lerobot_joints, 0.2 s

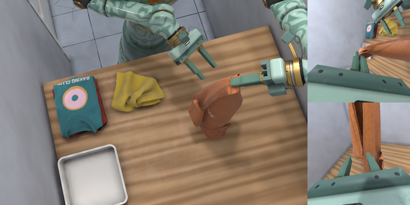R joints -1 -1 -48 108 -14 -49 37, 393 95 323, 81 48 -35, 51 -86 1, 45. L joints 55 14 -14 69 143 -141 -100, 503 108 513, -22 -84 -50, 12 48 -87, 3. Torso joints 567. Base. Camera 697 -149 1302, -24 6 -97, 26 96 -1
{"right_j1.pos": -0.7, "right_j2.pos": -0.8, "right_j3.pos": -48.5, "right_j4.pos": 108.1, "right_j5.pos": -13.8, "right_j6.pos": -48.6, "right_j7.pos": 37.3, "right_grip.pos": 41, "left_j1.pos": 55.2, "left_j2.pos": 14.1, "left_j3.pos": -13.9, "left_j4.pos": 69.2, "left_j5.pos": 143.1, "left_j6.pos": -140.6, "left_j7.pos": -100.4, "left_grip.pos": 2, "t1.pos": 566.7, "forward.pos": 0.0, "left.pos": 0.0, "turn_left.pos": 0.0}

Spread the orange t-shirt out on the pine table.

{"right_j1.pos": -1.3, "right_j2.pos": -2.0, "right_j3.pos": -48.6, "right_j4.pos": 107.5, "right_j5.pos": -16.5, "right_j6.pos": -49.0, "right_j7.pos": 38.9, "right_grip.pos": 41, "left_j1.pos": 55.1, "left_j2.pos": 14.0, "left_j3.pos": -13.8, "left_j4.pos": 69.2, "left_j5.pos": 143.0, "left_j6.pos": -140.5, "left_j7.pos": -100.4, "left_grip.pos": 0, "t1.pos": 566.8, "forward.pos": 0.0, "left.pos": 0.1, "turn_left.pos": 0.0}
